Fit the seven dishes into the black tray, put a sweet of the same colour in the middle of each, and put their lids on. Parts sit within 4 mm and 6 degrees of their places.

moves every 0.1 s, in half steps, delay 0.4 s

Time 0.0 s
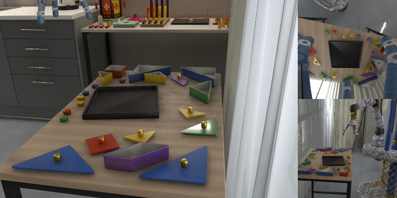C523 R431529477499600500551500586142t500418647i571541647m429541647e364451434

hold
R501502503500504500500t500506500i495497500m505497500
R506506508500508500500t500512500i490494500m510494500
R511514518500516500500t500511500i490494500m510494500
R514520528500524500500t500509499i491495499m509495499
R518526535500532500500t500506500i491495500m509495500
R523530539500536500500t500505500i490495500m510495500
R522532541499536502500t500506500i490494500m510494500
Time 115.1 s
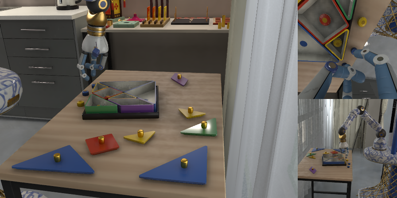C523 R446582491482598507409481537034t500526609i521512647m479512646e406472447

R480512508498528499500
R485516506501520498500
R492518504501512498500
R496512501500506500500
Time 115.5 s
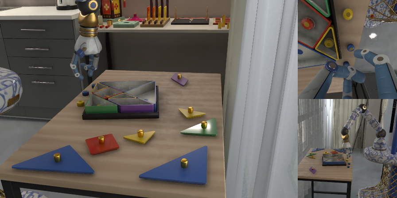C523 R442583493485598510420482558034t500526609i521512647m479512646e402468449

hold
hold
hold
R500514500
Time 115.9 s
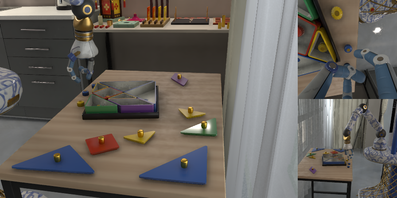C523 R438587494488599511430484570034t500526609i521512647m479512646e401466451

R500528500
R502540501
R501546498498500499500
R501540498
R500528500
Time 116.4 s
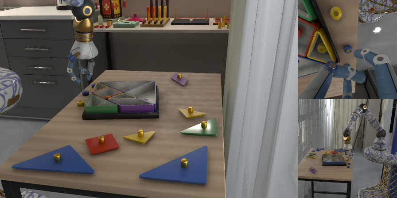C523 R438588494488599511431483570034t500526609i521512647m479512646e402467451

R500516500
hold
hold
hold
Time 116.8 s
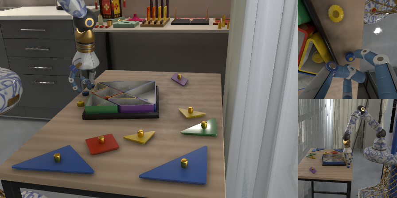C523 R438596494488599511431484570034t500526609i521512647m479512646e407472453

Ri495497499m504497500
hold
Ri496498500m504498500
Rm503499500
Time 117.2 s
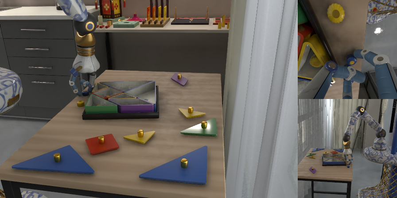C523 R438599494488599511431484570034t500526609i521512647m479512646e408473453

Ri496499500m505499500
Ri495499499m506499500
Ri494498498m507499499
Ri493498497m508499498
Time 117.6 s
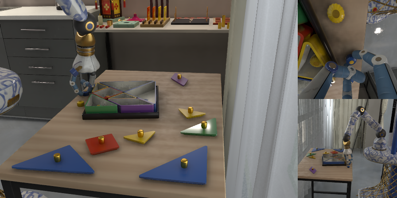C523 R438599494488599511431484570029t500526609i518510647m481510647e408473453

Ri492498497m508499497
Ri491499496m508499496
hold
hold
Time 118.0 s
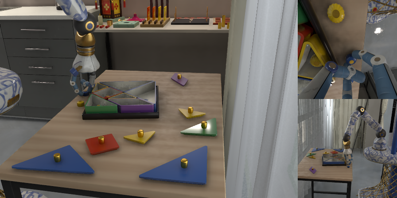C523 R438599494488599511431484570028t500526609i518510647m483509648e408473453

R500486500
R500468500
R498444499
R505430497500502500500
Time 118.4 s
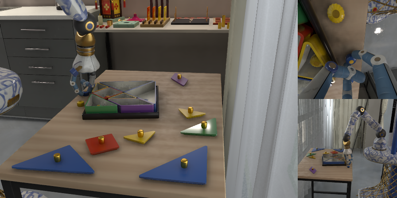C523 R438599494488599511431484570027t500526609i517509647m483509647e408473453

R531436496500514500500
R562454491499528502500
R580476489501534503500
R584490488502536501500e527524507
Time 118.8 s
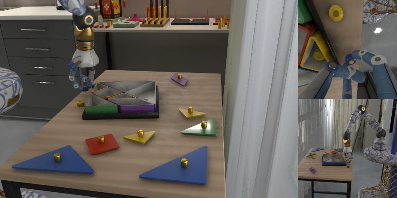C523 R438592494489599511431484570027t500526609i517509647m483509647e404469452

R582498488500536500500e530528510
R582502489498536499500
R578508488501534498500
R566512491501530498500
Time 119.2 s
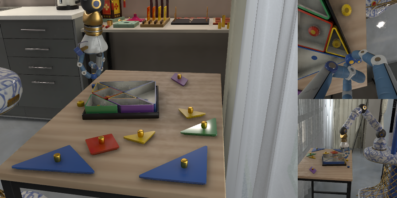C523 R450582492490599513444484581027t500526609i517509647m483509647e403468451

R546518494501522498500
R528520497499514497500
R511512497
R503504499
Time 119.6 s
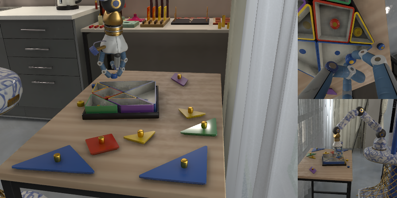C523 R467583490493599515467484593027t500526609i517509647m483509647e410475453

hold
R500500500
R500502500
R502514501
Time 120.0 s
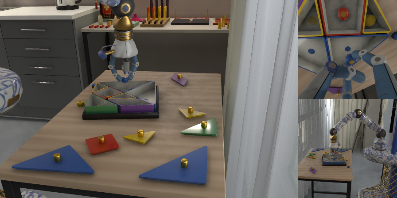C523 R475586490495599515478484596027t500526609i517509647m483509647e414480454

R501528503
R499536502
R500538500
R500532500
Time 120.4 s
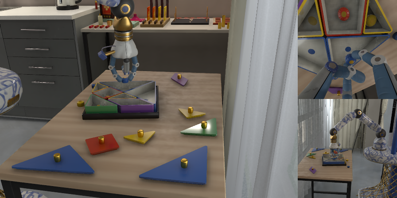C523 R475587489496599515477484596027t500526609i517509647m483509647e414480454

R500522500
R498512499
hold
hold
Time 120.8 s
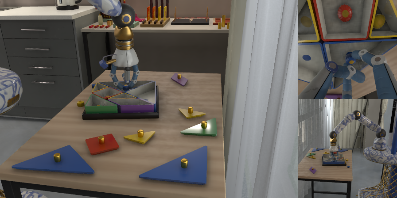C523 R475594490495599515477484596027t500526609i517509647m483509647e417484454

hold
Ri504502500m496502500
Ri507504500m493504500
Ri509505500m491505500
Ri505503500m495503500
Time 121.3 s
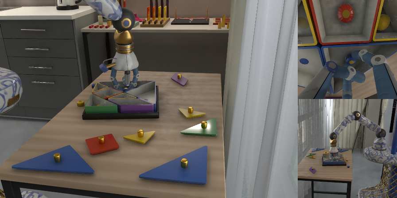C523 R475597490496599515477484596027t500526609i517509646m483509647e418486454

Ri500501500m500501500
Ri497499500m503499500
hold
Ri498499500
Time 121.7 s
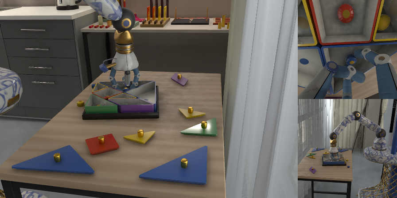C523 R475597490496599515477484596038t500526609i524513646m476513647e418486454

hold
hold
hold
R500484500
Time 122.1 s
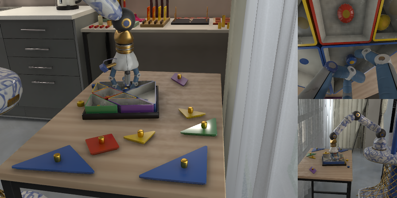C523 R475597490496599515477484596035t500526609i522513646m478513647e418486454

R499466502
R492446504500504500500
R484434511500510500500
R465448524499522502500
R449470533499532502500
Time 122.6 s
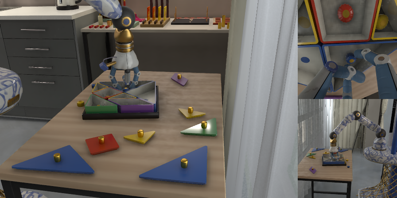C523 R475594490496599515477484596035t500526609i522512646m478512647e417485454

R440488539500538500500
R438494540500538500500
R438498540502538501500
R440500541502538501500
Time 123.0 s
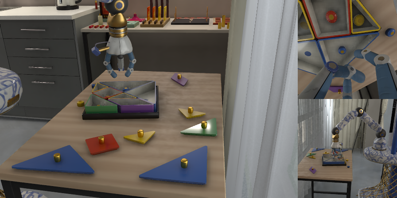C523 R471584492497599515486485598035t500526609i522512646m478512647e411476455

R440504539500538500500
R440510539500538500500
R444520536501536503500
R451528532501532503500
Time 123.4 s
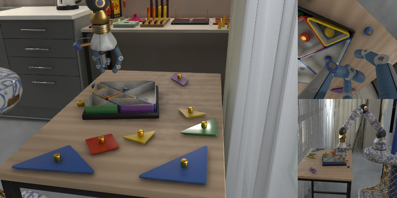C523 R456582502502599516517484597035t500526609i522512646m478512647e402467461

R467532523500520500500
R483530513500510500500
R494518504
hold
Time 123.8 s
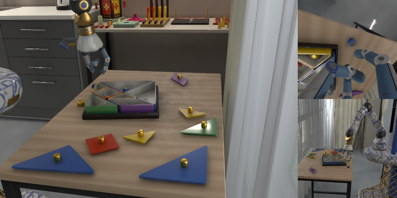C523 R444585509506599514543484589035t500526609i522512646m478512647e395463469

R500500500500500500500
R500500500
R501502498
R499510497
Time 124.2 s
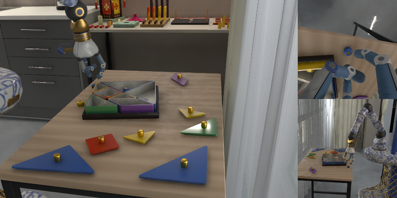C523 R441590512507599514550485585035t500526609i522512646m478512647e395464474

R499520497
R501528498
R501534498498500499500
R500528500
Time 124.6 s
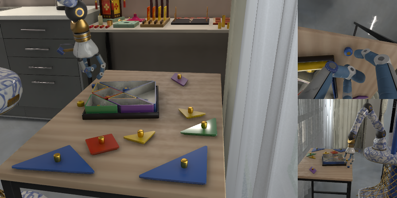C523 R441591512507599514550485585035t500526609i522512646m478512647e396464474

R498520499
R498510499
hold
hold
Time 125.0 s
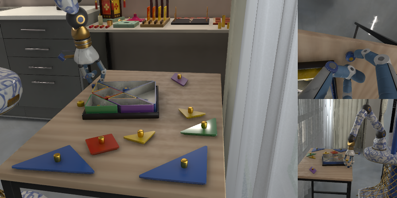C523 R441597511507599513550485585035t500526609i522512646m478512647e399467475

hold
Ri495497500m505497500
hold
hold
hold
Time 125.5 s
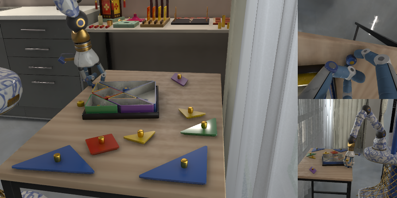C523 R440599511507599513550485585035t500526609i522512646m478512647e400468477

Ri496499500m503499500
Ri495499499m505499499
Ri493498499m506499498
Ri493498498m507499497
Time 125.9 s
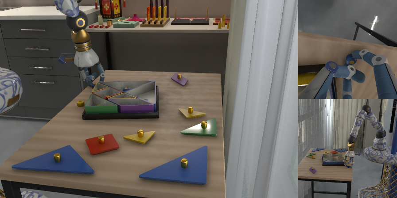C523 R440599511507599513550485585029t500526609i518510647m482510647e400468477

Ri492499498m508499497
Ri492499497m509499497
hold
hold
R500488500
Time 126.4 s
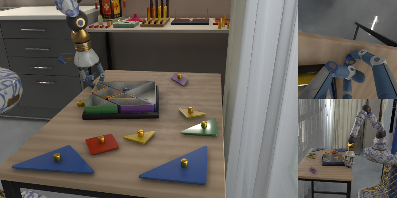C523 R440599511507599513550485585028t500526609i517509647m483509647e400468477

R501472498
R503454497500502500500
R511444491500506500500
R534446474500516500500
R556458453500526500500
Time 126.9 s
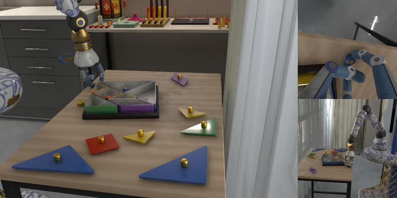C523 R440598511507599513550485585027t500526609i517509647m483509647e400468476

R570476443500532500500
R572488442500536500500
R573496440500536500500
R573500440500536500500
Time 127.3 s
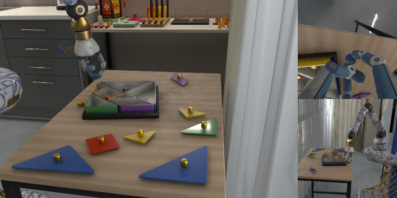C523 R444588509508599513555485582027t500526609i517509647m483509647e395463472

R572500442500534500500
R572500442498534499500
R572500442499536497500
R570502441499536497500
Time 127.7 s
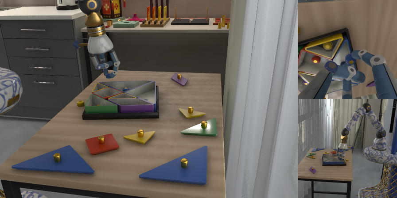C523 R459584496510599510574485566027t500526609i517509647m483509647e398465469

R565502446500532500500
R557504456500526500500
R541508467499520497500
R526508479499512497500
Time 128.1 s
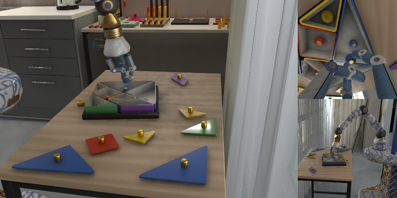C523 R475584484513599507589486544027t500526609i517509647m483509647e405471467

R512504489501506498500
R503502497
hold
hold
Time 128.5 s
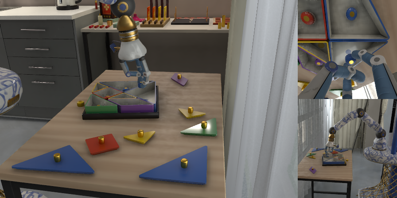C523 R487586474513599504596486525027t500526609i517509647m483509647e412478465

R501514503498500499500
R503528503
R502536501
R500538500
